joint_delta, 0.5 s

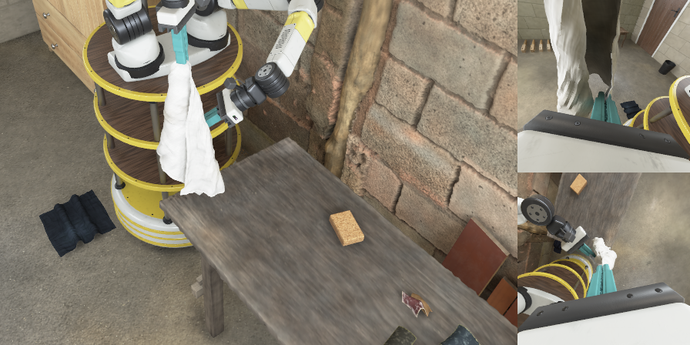R joints 2 16 2 65 -9 94 -39, 589 -232 561, 7 1 -100, 61 -79 4, 2. L joints 21 65 65 88 -10 56 -86, 557 -191 286, -35 -75 -56, -90 44 -3, 2. Camera 1624 -768 1379, -55 42 -73, 58 82 3

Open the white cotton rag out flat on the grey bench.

R536506460464518521593498 L528461542478451469409498
